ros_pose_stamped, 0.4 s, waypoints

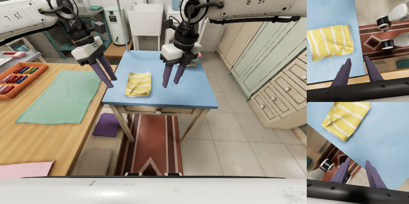R 494 -76 922, 8 10 -99, 46 -88 -5, 50. L 507 191 917, -8 -24 -97, -100 5 7, 44. Base. Head 0 52. Camera 144 0 1229, 62 0 -79, 0 -100 0
right_pose: {position: {x: 0.4943, y: -0.0765, z: 0.9218}, orientation: {x: -0.970, y: -0.237, z: -0.048, w: 0.038}}
right_gripper: {position: 0.0498}
left_pose: {position: {x: 0.5069, y: 0.1911, z: 0.9170}, orientation: {x: 0.686, y: -0.716, z: 0.060, w: 0.115}}
left_gripper: {position: 0.0443}
base: {forward: 0.0000, left: 0.0000, turn_left: 0.000}
head: {pan: 0.001, tilt: 0.909}

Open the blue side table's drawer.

right_pose: {position: {x: 0.4950, y: -0.0765, z: 0.9211}, orientation: {x: -0.970, y: -0.237, z: -0.048, w: 0.038}}
left_pose: {position: {x: 0.5076, y: 0.1912, z: 0.9165}, orientation: {x: 0.686, y: -0.716, z: 0.060, w: 0.115}}
base: {forward: -0.0663, left: 0.0000, turn_left: 0.002}
